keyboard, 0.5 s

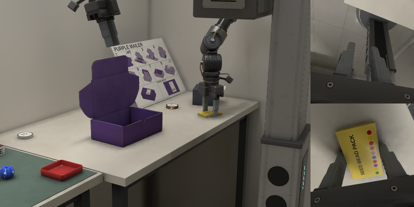R 232 525 1901, 0 100 0, 54 0 -84, 54. L -125 170 1374, 28 95 -13, 43 0 90, 25. Base. Camera 540, 0 25 97, 100 0 0

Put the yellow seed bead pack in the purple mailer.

R> a54 r65 s46 q4 x3
